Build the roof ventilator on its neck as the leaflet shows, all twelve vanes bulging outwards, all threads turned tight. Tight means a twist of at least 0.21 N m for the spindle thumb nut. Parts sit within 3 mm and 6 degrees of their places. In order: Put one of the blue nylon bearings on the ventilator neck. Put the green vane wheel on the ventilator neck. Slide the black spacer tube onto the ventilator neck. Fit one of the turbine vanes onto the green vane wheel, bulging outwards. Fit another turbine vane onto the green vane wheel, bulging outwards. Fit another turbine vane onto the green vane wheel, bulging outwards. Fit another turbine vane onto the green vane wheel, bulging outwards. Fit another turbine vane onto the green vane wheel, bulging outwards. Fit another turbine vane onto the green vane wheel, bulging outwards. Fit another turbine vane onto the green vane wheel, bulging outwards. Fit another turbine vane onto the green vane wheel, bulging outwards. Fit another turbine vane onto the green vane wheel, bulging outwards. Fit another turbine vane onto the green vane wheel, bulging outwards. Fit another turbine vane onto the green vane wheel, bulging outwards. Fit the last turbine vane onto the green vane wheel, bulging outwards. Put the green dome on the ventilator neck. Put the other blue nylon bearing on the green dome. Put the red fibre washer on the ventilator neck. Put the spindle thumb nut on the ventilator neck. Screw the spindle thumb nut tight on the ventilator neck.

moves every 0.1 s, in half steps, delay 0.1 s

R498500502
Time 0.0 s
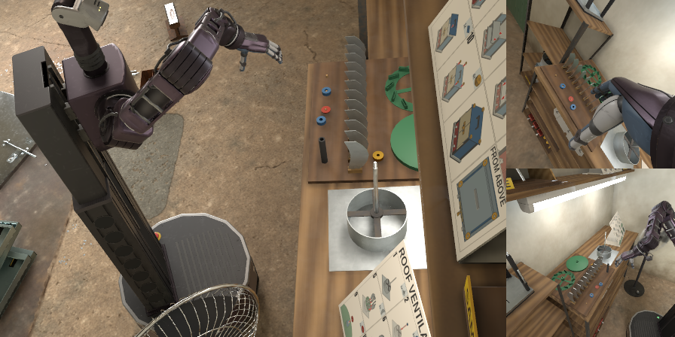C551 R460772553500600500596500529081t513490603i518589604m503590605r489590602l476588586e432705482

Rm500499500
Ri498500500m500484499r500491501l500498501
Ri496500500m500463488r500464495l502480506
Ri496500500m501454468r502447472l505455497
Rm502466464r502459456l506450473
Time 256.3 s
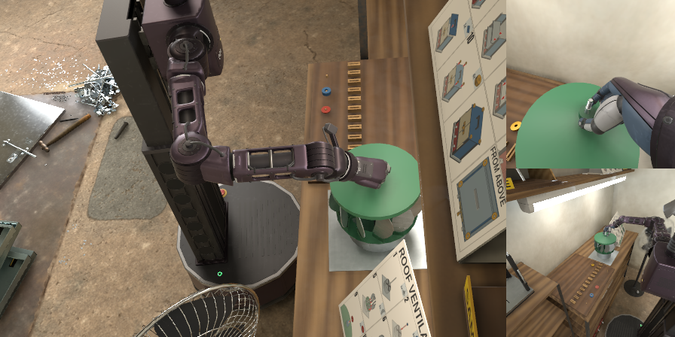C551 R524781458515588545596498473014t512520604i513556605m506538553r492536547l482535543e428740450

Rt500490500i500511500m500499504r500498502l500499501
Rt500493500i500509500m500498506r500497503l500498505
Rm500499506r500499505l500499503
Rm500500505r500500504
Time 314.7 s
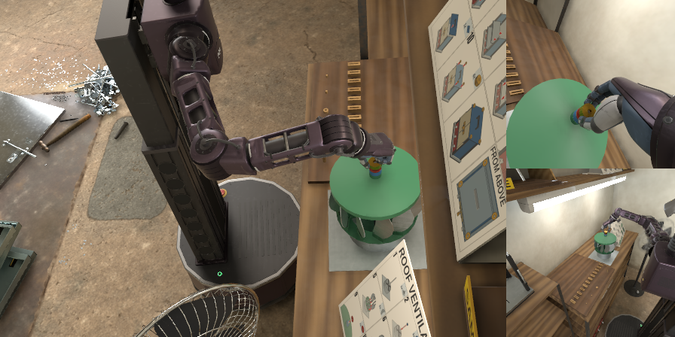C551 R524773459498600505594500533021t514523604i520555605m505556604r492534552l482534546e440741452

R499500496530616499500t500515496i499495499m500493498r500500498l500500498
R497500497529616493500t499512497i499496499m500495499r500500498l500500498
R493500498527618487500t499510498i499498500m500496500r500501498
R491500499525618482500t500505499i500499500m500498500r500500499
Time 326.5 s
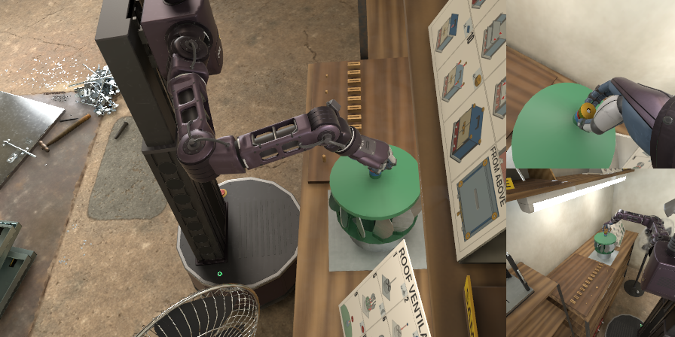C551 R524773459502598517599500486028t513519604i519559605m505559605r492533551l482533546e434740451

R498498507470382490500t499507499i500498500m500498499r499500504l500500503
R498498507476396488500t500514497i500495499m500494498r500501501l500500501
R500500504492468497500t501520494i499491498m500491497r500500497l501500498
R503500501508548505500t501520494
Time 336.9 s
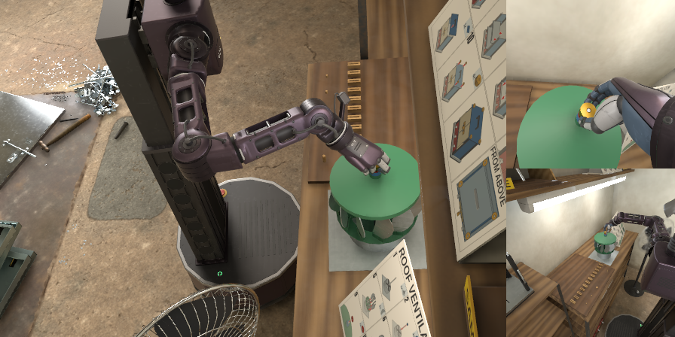C551 R524774459525594523569500427022t514522604i520557605m505558604r492534549l482533544e431739450

R503498501493452509500
R504498500482400520500m500501500
R507496502477386519500m500499500
R508494505473384513500t500499500i500499500
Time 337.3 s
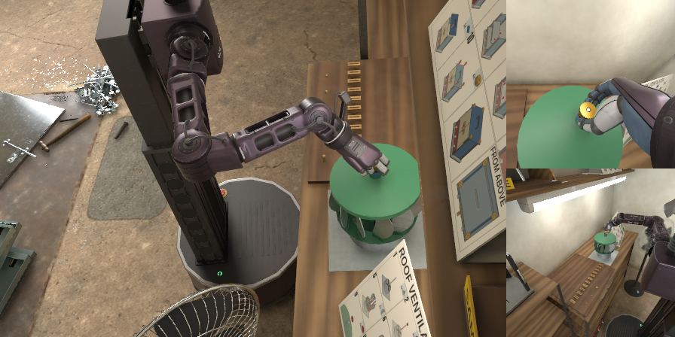C551 R524774459520595524576500435027t514519604i520559605m505559604r492534551l483533545e430739450

R507496508471382509500
R504496509470382501500
R501498508471382496500t499503501i500499501m500499501r500500505l500499505e542508508
R498498507470382490500t499504500i500499500m500499500l500500504e544504509
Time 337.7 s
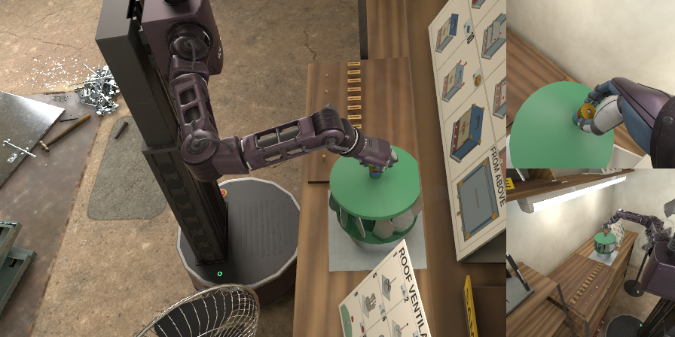C551 R524774459499599513600501505027t514519604i520558605m505558604r492534551l483533545e436741451

R498500507476398488500t500512498i499496499m500496499r500501501l500500501
R500500504492466495500t501518494i499492497m500493497r500500497l500500498
R502500499508548505500t501519494m500493497l500500498
R501498497521602511500t500520494i499492499m500492498r500500498l500500498
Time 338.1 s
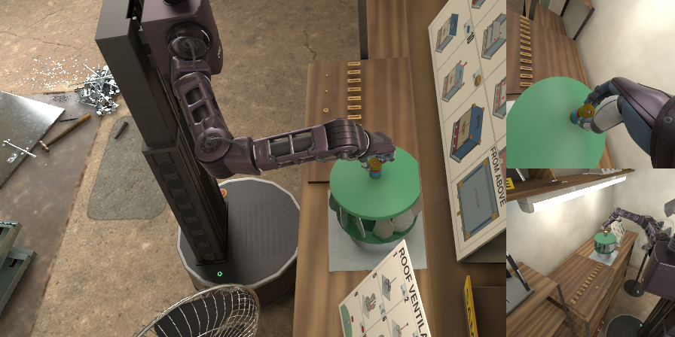C551 R524774459501600498580500561022t515521604i520555604m505556604r492534553l482533548e442741453

R501498497529618508500i499492498r500500498l501500498
R499500496530618501500t500518494i499492498r500500498
R497500497530618495500t500514496i499495498m500494498r500500498l500501498
R495500498529618491500t500510498i499497499m500496499r500500498
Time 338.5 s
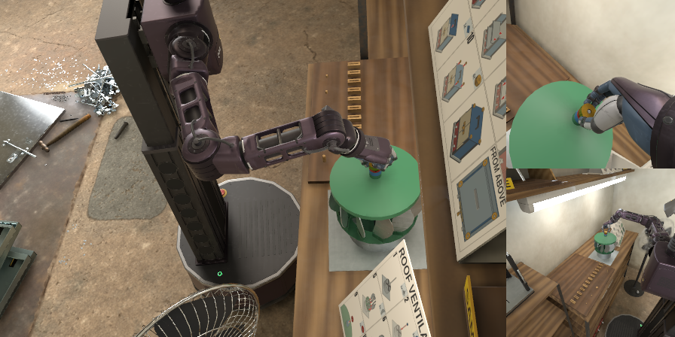C551 R524774459501599515600500495021t514522604i520554605m505556604r492534550l483533546e435740451

R493500498527616485500t500506499i499498500m500497500l500500499
R492502501524616480500t500502500i500499500m500499500r500500501l500499501
R491500504519604478500t500499500i500500499m500501500
R496500501507538491500t500497500i500502500m500502500
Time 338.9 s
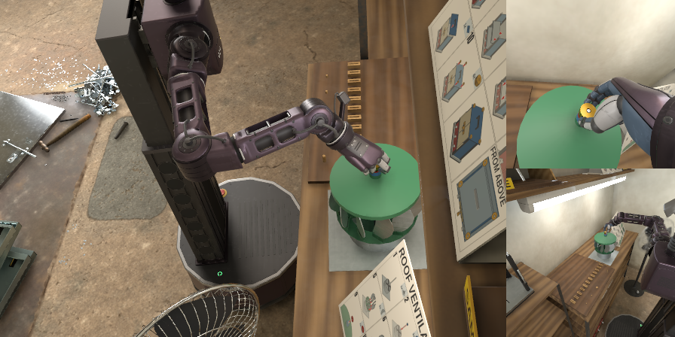C551 R524774459525594523569500428023t514522604i520556605m506558605r492534549l482533544e430739450

R503498501495460508500t500501500i500498500m500498500
R504498500484408519500t499503500i499500500m500499500r500500505l500500505
R505496502482408515500t500510498i499497499m499497499l500500504
R503496501495470504500t500516496i499494498m499494498r499501501l500501501
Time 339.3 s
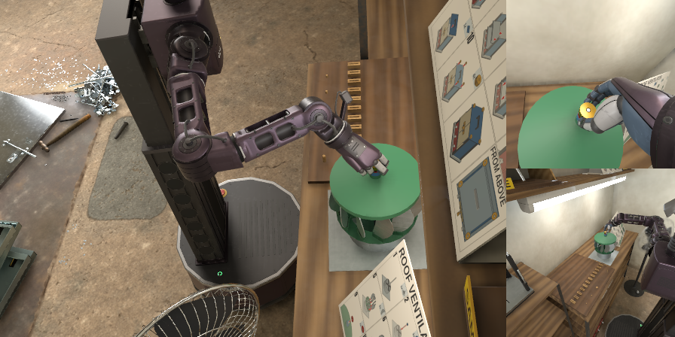C551 R524774459522595524573500431025t514521605i520557605m506558605r492533551l482532547e430739450

R498498501510544492500t500513497r500500498l501500498
R493498503517594483500t500504499i500499500m501499500r500500499l500500499
R493498503515600479500t501498500i500503500m501502500
R494498502509568484500t501496500i500504500m500504500
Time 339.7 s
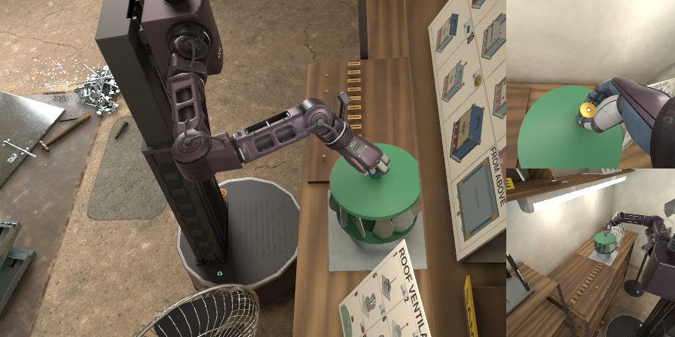C551 R524774459526594523566500425023t513522605i520557605m505558605r492534552l482533547e430739450

R497498503503532492500
Rm500501500
Rt499499500r500500501l500500501
Rr500500502
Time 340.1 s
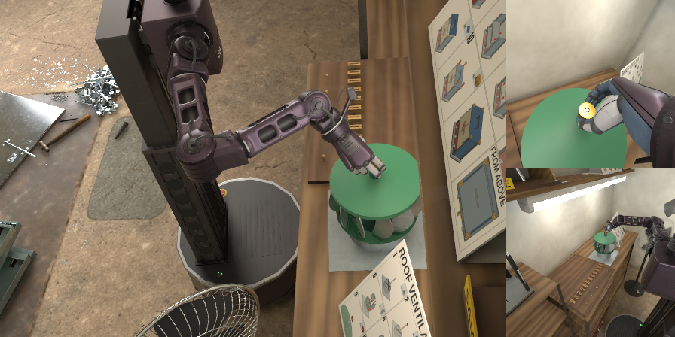C551 R524774459539591517540500409030t514518605i520561605m505561605r492534553l482533548e433740451

R503500501498476505500t499499500l500500501
R506500500491432514500l501500501
R506500498483398522500r500500501l501500501
R506498500477380519500
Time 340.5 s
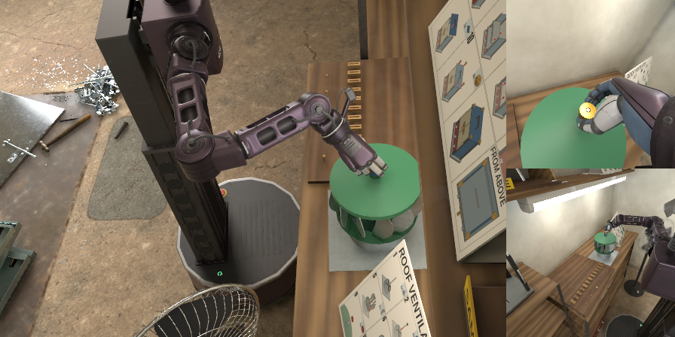C551 R524774459531593521555500417031t513518605i520561605m506561605r492534555l482533549e431739450

R507496502473378515500l500500501
R508496505469376510500
R505498509467374504500
R502498510466372496500
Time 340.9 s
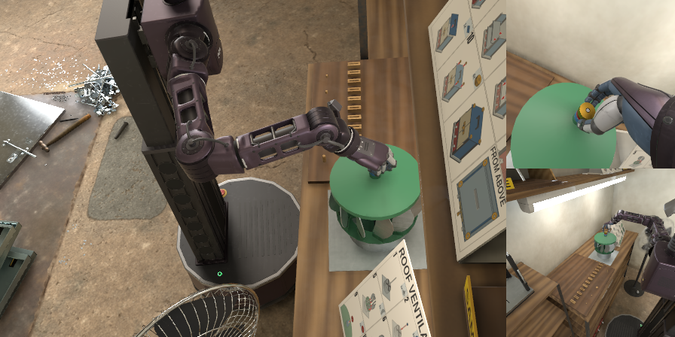C551 R524774458503598518598500481031t513517605i520561605m506561605r492534555l482533550e433740451

R499498509471388492500t500505500i500496500m500496500
R498498507483434494500
R499498503493474498500t500505500i500496500m500495500e511492500
R499498503t499500499i500496500m500495500
